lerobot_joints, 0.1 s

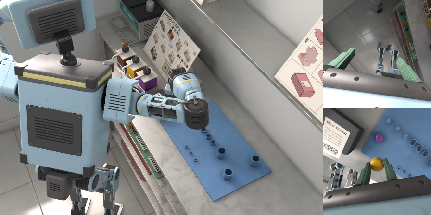R joints 77 111 -61 139 -87 75 32, 265 -445 166, 0 0 -100, -2 -100 0, 33. L joints 137 53 -70 119 122 -115 75, 357 243 407, 0 0 -100, 0 -100 0, 110. Torso joints 417. Base. Camera -948 -633 1578, 64 14 -76, 22 -97 1
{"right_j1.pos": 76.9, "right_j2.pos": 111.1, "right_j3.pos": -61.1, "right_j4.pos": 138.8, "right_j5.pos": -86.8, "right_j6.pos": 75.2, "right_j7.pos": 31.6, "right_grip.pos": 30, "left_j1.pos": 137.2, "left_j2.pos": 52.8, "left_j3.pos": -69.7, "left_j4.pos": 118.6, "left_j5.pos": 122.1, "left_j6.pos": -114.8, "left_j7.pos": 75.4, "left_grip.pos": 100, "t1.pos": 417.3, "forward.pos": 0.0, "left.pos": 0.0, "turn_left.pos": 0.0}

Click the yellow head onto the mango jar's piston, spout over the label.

{"right_j1.pos": 76.7, "right_j2.pos": 98.5, "right_j3.pos": -52.7, "right_j4.pos": 136.5, "right_j5.pos": -86.9, "right_j6.pos": 85.2, "right_j7.pos": 40.5, "right_grip.pos": 0, "left_j1.pos": 137.2, "left_j2.pos": 52.9, "left_j3.pos": -69.6, "left_j4.pos": 118.6, "left_j5.pos": 122.1, "left_j6.pos": -114.8, "left_j7.pos": 75.4, "left_grip.pos": 100, "t1.pos": 417.4, "forward.pos": 0.0, "left.pos": -0.1, "turn_left.pos": 0.0}
